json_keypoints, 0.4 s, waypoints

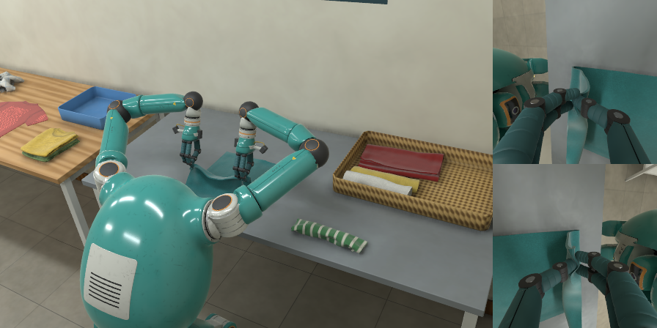R 386 -108 126, -34 1 -94, -94 0 34, 0, tips 0 -6 143, 12 8 145, -12 8 145. L 387 124 125, -34 -1 -94, 94 1 -34, 0, tips 0 5 142, 12 -1 142, -12 -9 146. Base. Camera -798 -915 1153, 69 46 -56, 50 -86 -10
{"right": {"points": [426.6, -108.8, 239.0, 395.3, -107.8, 122.7, 376.5, -107.9, 129.5], "thumb": [0.0, -6.1, 142.6], "index": [11.5, 7.9, 145.3], "middle": [-11.5, 7.8, 145.3]}, "left": {"points": [427.2, 125.4, 238.4, 396.1, 123.8, 122.0, 377.3, 123.7, 128.8], "thumb": [0.0, 4.6, 142.2], "index": [11.5, -0.8, 141.9], "middle": [-11.5, -9.3, 145.7]}, "base": [0.0, 0.0, 0.000]}

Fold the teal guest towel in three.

{"right": {"points": [466.5, -109.6, 208.4, 425.5, -107.9, 95.2, 407.4, -108.0, 103.6], "thumb": [0.0, 11.3, 132.4], "index": [11.5, -7.7, 137.7], "middle": [-11.5, -7.9, 137.5]}, "left": {"points": [466.4, 124.8, 207.8, 426.5, 123.8, 94.2, 408.3, 123.7, 102.4], "thumb": [0.0, -12.0, 132.2], "index": [11.5, 6.7, 137.5], "middle": [-11.5, 9.0, 137.2]}, "base": [0.2, 0.0, 0.001]}
